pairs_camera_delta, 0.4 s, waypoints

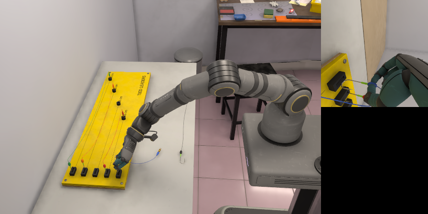R -160 201 1114, -66 59 46, -7 57 -82, 0, tips 14 30 91, 15 46 92, 6 37 54. Base. Camera 935, -4 -78 -63

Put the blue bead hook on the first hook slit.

position x=+1 y=+9 z=+7 rotation rx=-0.4 ry=+0.0 rz=-0.5 thumb thumb_x=+1 thumb_y=+5 thumb_z=-2 index index_x=+1 index_y=-4 index_z=-2 middle middle_x=+0 middle_y=+0 middle_z=+0
